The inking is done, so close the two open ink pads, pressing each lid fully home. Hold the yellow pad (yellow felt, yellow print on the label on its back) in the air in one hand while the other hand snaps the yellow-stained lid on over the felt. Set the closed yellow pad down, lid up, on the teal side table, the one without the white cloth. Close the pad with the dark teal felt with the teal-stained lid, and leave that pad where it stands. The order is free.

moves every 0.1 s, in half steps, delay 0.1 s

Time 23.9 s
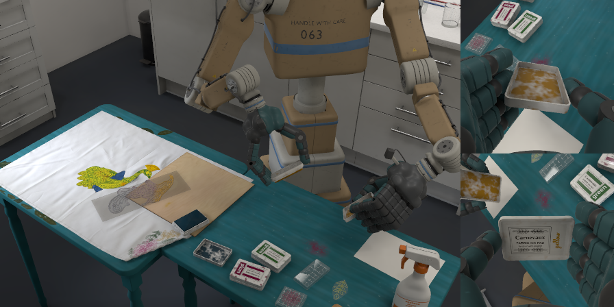C537 R539732543545579459411544489093t500439680i543557684m514557684r486557684l457557684e476724634 L590750519423564495503513599058t500544680i543460683m514460683r486460683l457460683e642693605

R589480453513498483500
R590482455514498484500
R588488456512500487500
R582496458511500490500
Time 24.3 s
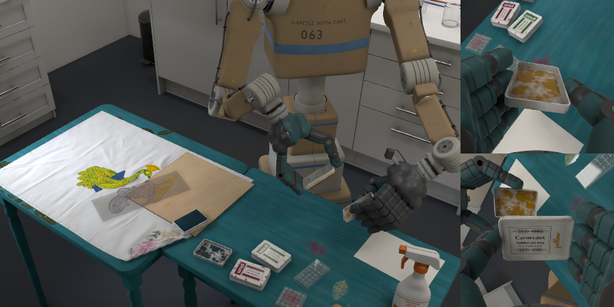C537 R559729532556577468418557493093t500439680i543557684m514557684r486557684l457557684e495724619 L590750519423564495503513599058t500544680i543460683m514460683r486460683l457460683e642693605

R567514467508500493500
R548526479503502497500
R528526488
R512516493
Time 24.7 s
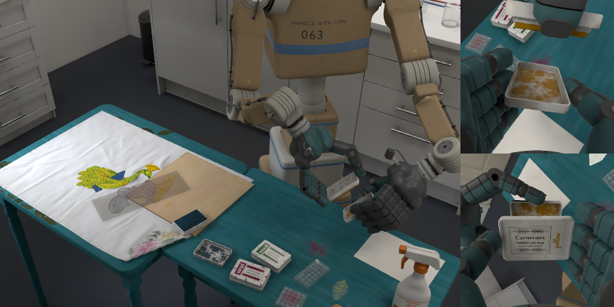C537 R572733525559576473421561496093t500439680i543557684m514557684r486557684l457557684e510722612 L590750519423564495503513599058t500544680i543460683m514460683r486460683l457460683e642693605

R504506499
hold
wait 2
Lm500512497
R503500501
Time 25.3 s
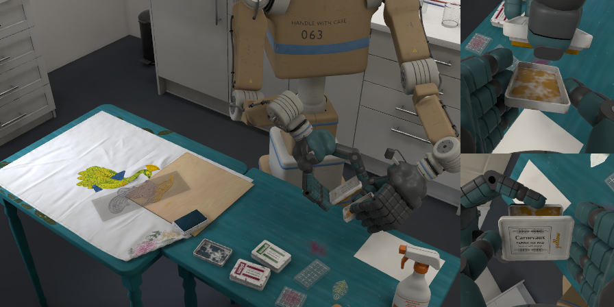C537 R573735524559576472420560496093t500439680i543557684m514557684r486557684l457557684e512722613 L590750519423563495504513599058t500544680i543460683m514460683r486460683l457460683e642693605

R506504500 L498492507497498499500
R514510497 L496488508
R521518494 L493486511
R523522494 L493486511
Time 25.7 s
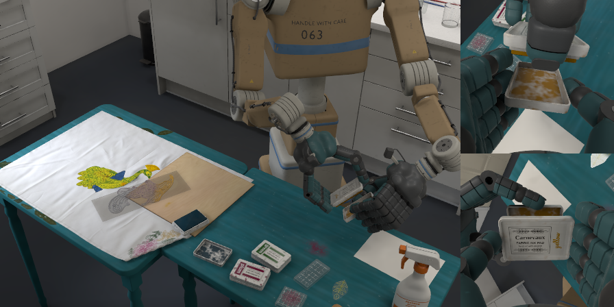C537 R575737523559576472420560497093t500439680i543557684m514557684r486557684l457557684e513722613 L590749519423564493503514599058t500544680i543460683m514460683r486460683l457460683e642695606

R517518494 L495490510499500503500
R512510498 L493488509
L491486512
L490484512
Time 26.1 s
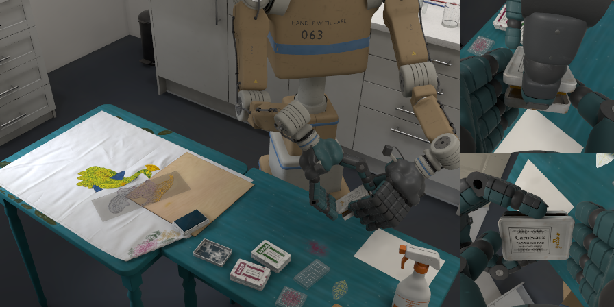C537 R579741522559576472420560496093t500439680i543557684m514557684r486557684l457557684e517723614 L589748519423563493502514599058t500544680i543460683m514460683r486460683l457460683e641697608

L491486512
L495488508
hold
hold
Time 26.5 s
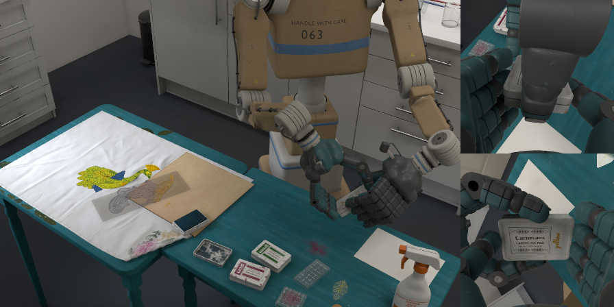C537 R579741522559576472420560496093t500439680i543557684m514557684r486557684l457557684e517723614 L587746520423563493502514599058t500544680i543460683m514460683r486460683l457460683e641699609

Rt500514500i500494500m500494500r500494500l500494500 L495488508
Rt500522499i500491500m500491500r500491500l500491500 L491484512
Rt500526498i500489500m500489500r500489500l500489500 L488480513
Rt500526497m500488499r500488499 L484476514
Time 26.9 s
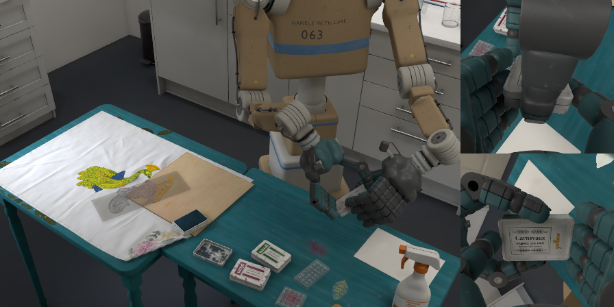C537 R578741522559576472420560496092t500439680i543557684m514557684r486557684l457557684e517723614 L586745520423564493502514599058t500543680i543460683m514460683r486460683l457460683e641700609

L479472514
Rt500526498 L478472514
L478470514m500511498
L476468515
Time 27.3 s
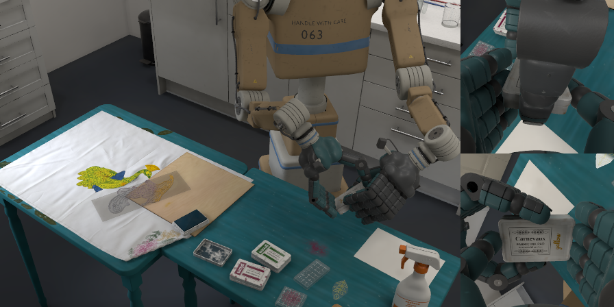C537 R578739522559576472420560496091t500440679i543557684m514557684r486557684l457557684e516723614 L585743521424564492501513599058t500542680i543459683m514459683r486459683l457459683e640701610

hold
hold
L488482509499504503500
hold
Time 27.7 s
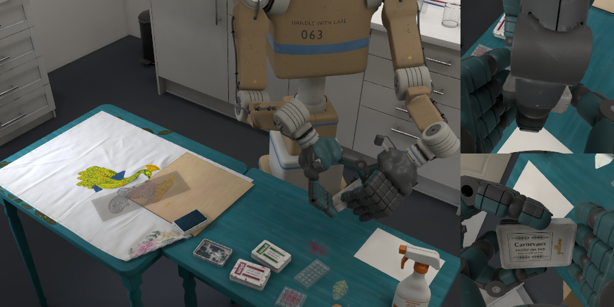C537 R578740522559576471420560496091t500441679i543557683m514557683r486557683l457557683e516723614 L584742522424564492501513599058t500542680i543459683m514458683r486459683l457459683e639702611

hold
L489484506
L495490504
L503498501
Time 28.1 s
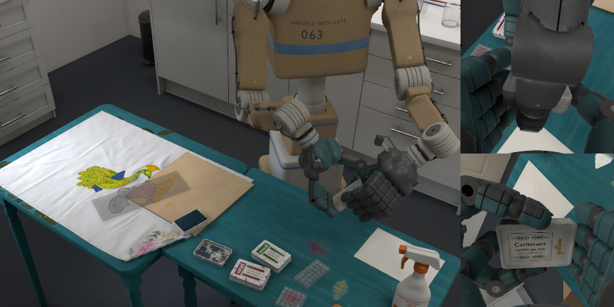C537 R578740522559576471420560496091t500441679i543557683m514557683r486557683l457557683e516723614 L584742522424564493501513599058t500542680i543459683m514458683r486459683l457459683e639702610

L510506498
L513508500
L513506500
L509502501
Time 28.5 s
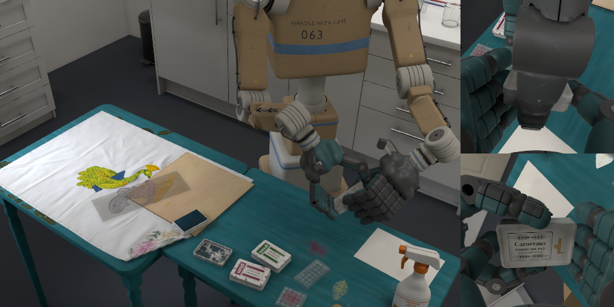C537 R579741522559576472420560497091t500441680i543557683m514557683r486557683l457557683e517723614 L585744521423563494503514599058t500542680i543459683m514459683r486459683l457459683e640700609

hold
L508500504
hold
Rt500519499i500492500m500492500r500492500l500492500
Rt500507500i500497500m500497500r500497500l500497500
Rt500499500i500501500m500501500r500501500l500501500
Rt500499500i500501500m500501500r500501500l500501500
Rt500498500i500502500m500502500r500502500l500502500
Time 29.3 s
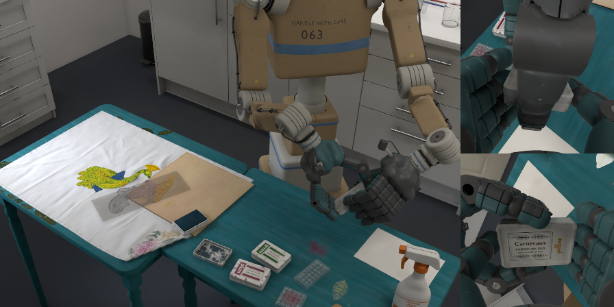C537 R579742521559576472420560497093t500439680i543558684m514558684r486558684l457558684e518723614 L585744521423563494503514599058t500543680i543459683m514459683r486459683l457459683e640699609

Ri500502500m500502500r500502500l500502500
Rt500494500i500505500m500506500r500506500l500505500
Rt500493500m500507500r500506500
Rm500504500r500504500
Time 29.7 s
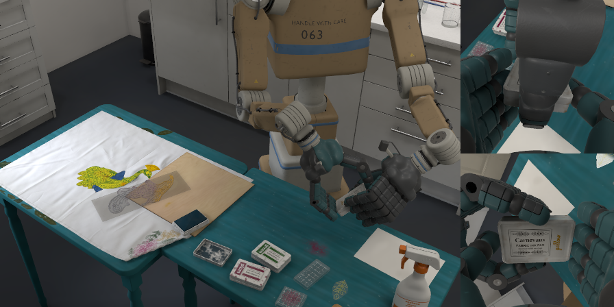C537 R579741522559576472420560497098t500437680i543561684m514561684r486561684l457561684e517723614 L586745521423563493503514599058t500543680i543459683m514459683r486459683l457459683e641699609

Rt500497501
Rt500500501
hold
Rt500501500
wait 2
R498492505t500499500i500502500m500502500r500502500l500502500
R492484507
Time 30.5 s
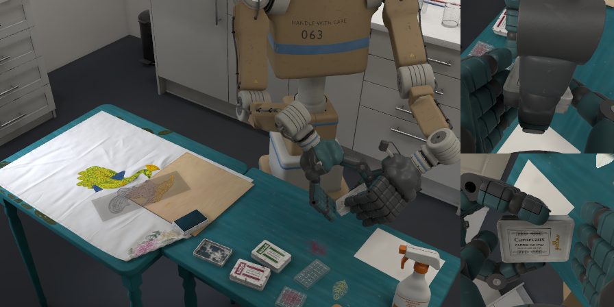C537 R579741522559576472420560497106t500433680i543564684m514564684r486564684l457564684e517723614 L586745521423563493503514599058t500543680i543459683m514459683r486459683l457459683e641699609

R483472511
R474462516
R463450522t500499500
R456440524
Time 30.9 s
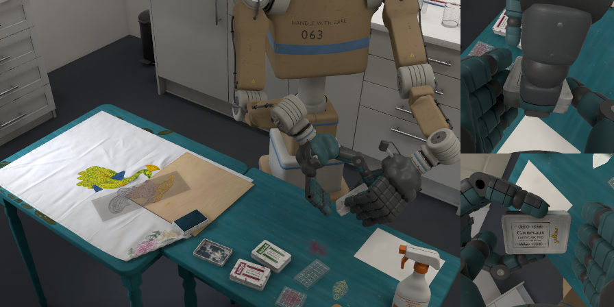C537 R575736524559576471420560497108t500432680i543565684m514565684r486565684l457565684e513723613 L586745521423563493503514599058t500543680i543459683m514459683r486459683l457459683e641699609

R454436525
R456438524 L500496506502496499500
R461446522 L500496506518484502500
R471456519 L500496506537470504500
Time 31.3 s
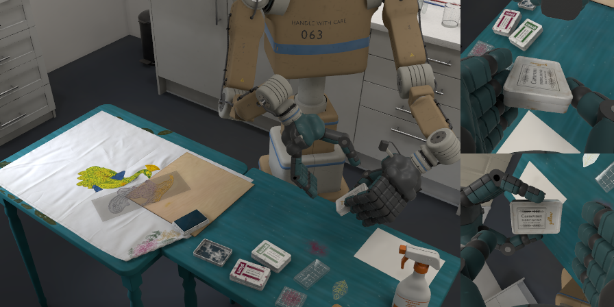C537 R565724528559576471420560497108t500432681i543565684m514565684r486565684l457565684e502720611 L586745521423564493502513599058t500543680i543459683m514459683r486459683l457459683e641699609

R481468513 L502494506557454505500
R490480508 L502494506570442507500
R497490503 L502494506575436507500
L502494506577436506500
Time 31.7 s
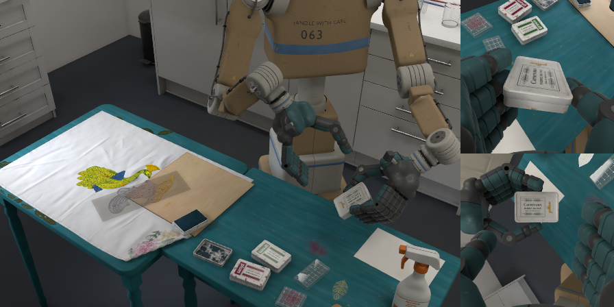C537 R559717531559576472420560497108t500432681i543566684m514566684r486566684l457566684e495716610 L586745521423564494465466587058t500543680i543459683m514459683r486459683l457459683e641699609

L502496506577436506500
R501496504 L501496504577436508500
L500496506577436508500
L500494506577436506500
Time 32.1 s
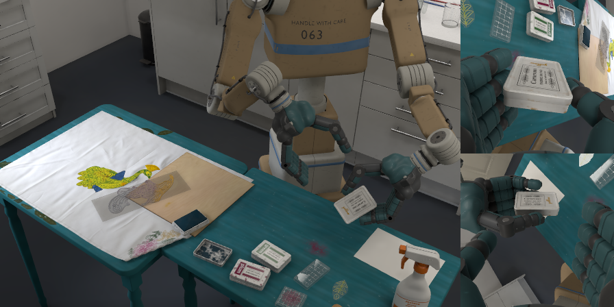C537 R560717531559576472420561497108t500432681i543566684m514566684r486566684l457566684e495716610 L586745520423564494439430538058t500543680i543459683m514459683r486459683l457459683e640698608

R501498504 L501494508577436506500
R503498508498502501500 L500494506577436506500
R504502511496502499500 L502496506577436506500
R504504516490504497500 L502494506575436507500
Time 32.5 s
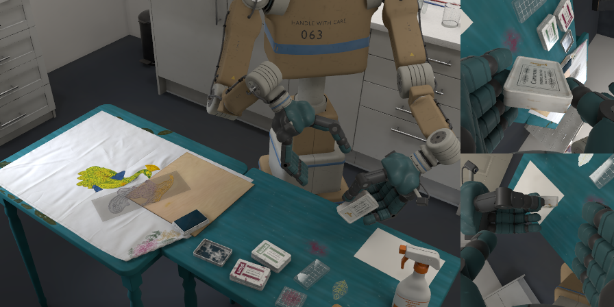C537 R559717531559576471420560497108t500432681i543566684m514566684r486566684l457566684e495717611 L586745521423564494442427463058t500543680i543459683m514459683r486459683l457459683e640698608

R503508520488506496500 L503496508568442505500
R504508524488506496500 L500496506557452505500
R505508526488506496500 L499494504542466504500
R504510524486508497500 L502494506527478503500
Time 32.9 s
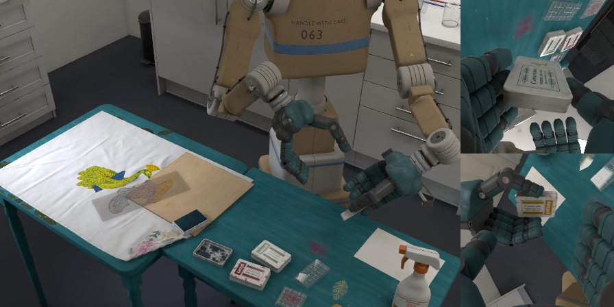C537 R560719535559572463422562495108t500432681i543566684m514566684r486566684l457566684e494723618 L586745521423564494473459413058t500543680i543459683m514459683r486459683l457459683e640699609

R505508519489506498500 L502496506513488502500
R504504518490504497500
R504502511493504498500
R503502508
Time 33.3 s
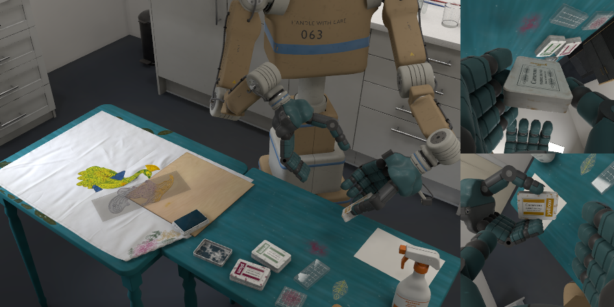C537 R561721539559567454423563493108t500432681i543566684m514566684r486566684l457566684e496729627 L586745521423564494484471406058t500543680i543459683m514459683r486459683l457459683e640698608

R502498506 L502494506500500500500
hold
hold
hold
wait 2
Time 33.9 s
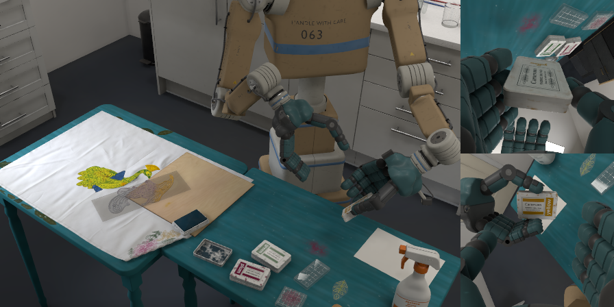C537 R561722540559566453423563493108t500432681i543566684m514566684r486566684l457566684e497730629 L586745520423564494484471406058t500543680i543459683m514459683r486459683l457459683e640698608

R503496503 L502494510
L502492512
R503496503
hold
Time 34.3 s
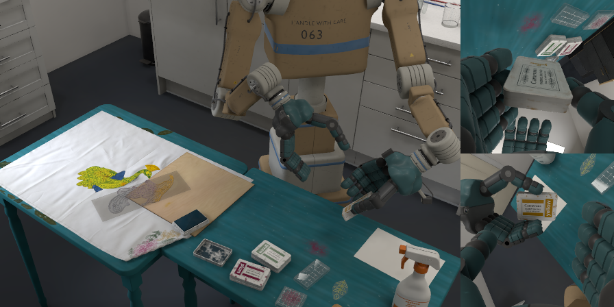C537 R561722540559566453423563493108t500432681i543566684m514566684r486566684l457566684e497730629 L586745521423564494484471406058t500543680i543459683m514459683r486459683l457459683e641699609

hold
R506502498
R512510493497502499500
R525520487497504499500
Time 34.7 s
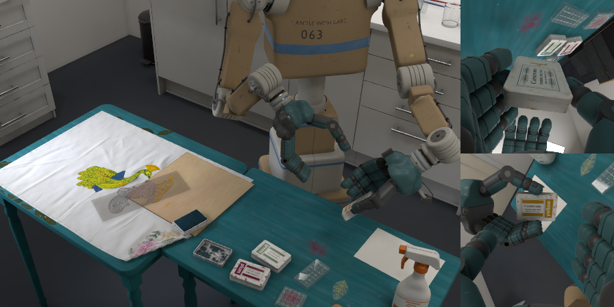C537 R562722539559566453423563493108t500432681i543566684m514566684r486566684l457566684e498730629 L586745521423564494484471406058t500543680i543459683m514459683r486459683l457459683e641699609

R536532481497504499500
R547544470496504499500
R554554461495506498500
R555556459
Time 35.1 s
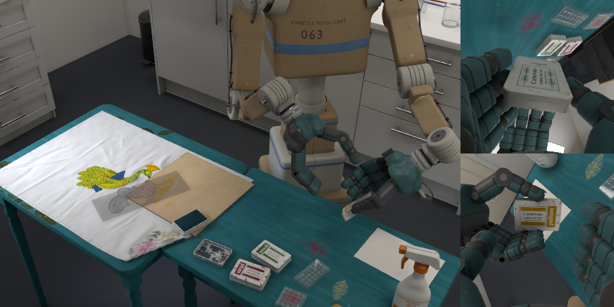C537 R570731533558564450424564493108t500432681i543566684m514566684r486566684l457566684e510734632 L586745521423564494484471406058t500543680i543459683m514459683r486459683l457459683e641699609

R553554460
R545544465
R533532473
R521520482
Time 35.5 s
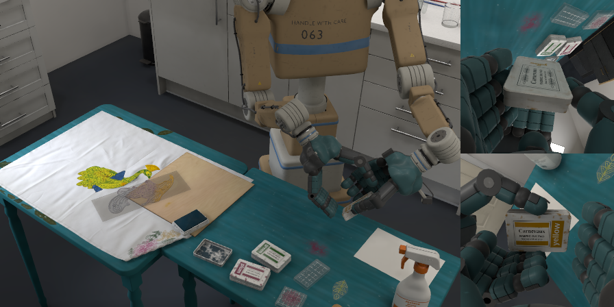C537 R581743524558563449424565493108t500432681i543566684m514566684r486566684l457566684e522734632 L586745521423564494484471406058t500543680i543459683m514459683r486459683l457459683e641700609

R513512489
hold
R503498501500502500500
hold
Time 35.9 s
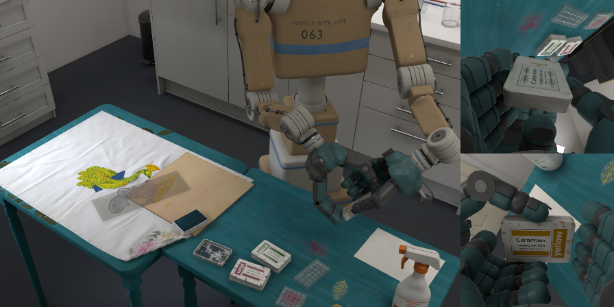C537 R583746522558563448424565494108t500432681i543566684m514566684r486566684l457566684e525733631 L586745521423564494484471406058t500543680i543459683m514459683r486459683l457459683e641700609

R499496503t500502500i500498500m500498500r500498500l500498500
R499496503t500508500i500492500m500492500r500492500l500492500
Rt500511500i500488500m500488500r500488500l500488500
Rt500512500i500488500m500488500r500488500l500488500
Rt500511500i500488500m500488500r500496500l500488500
